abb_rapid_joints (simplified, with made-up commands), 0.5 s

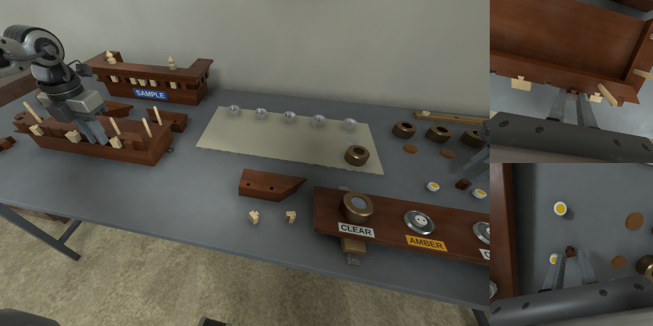R joints 91 52 -101 55 -82 77 -110, 550 -448 862, 8 4 -100, 93 37 9, 24. L joints 107 74 -111 87 -85 84 12, 437 458 900, 1 -1 -100, 0 -100 1, 19. Torso joints 354. Base. Head 12 46. Camera 119 17 1229, 68 14 -72, 21 -98 0
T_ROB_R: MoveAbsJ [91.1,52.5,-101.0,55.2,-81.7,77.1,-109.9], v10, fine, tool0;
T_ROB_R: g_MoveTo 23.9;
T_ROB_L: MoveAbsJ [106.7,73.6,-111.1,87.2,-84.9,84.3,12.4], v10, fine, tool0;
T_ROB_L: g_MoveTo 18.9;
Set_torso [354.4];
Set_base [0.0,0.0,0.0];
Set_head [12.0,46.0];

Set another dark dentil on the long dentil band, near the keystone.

T_ROB_R: MoveAbsJ [91.0,52.4,-101.0,55.1,-81.7,77.2,-109.9], v10, fine, tool0;
T_ROB_L: MoveAbsJ [105.5,73.4,-111.3,87.1,-85.1,82.9,12.4], v20, fine, tool0;
T_ROB_L: g_MoveTo 0.0;
Set_base [-0.3,0.0,0.0];
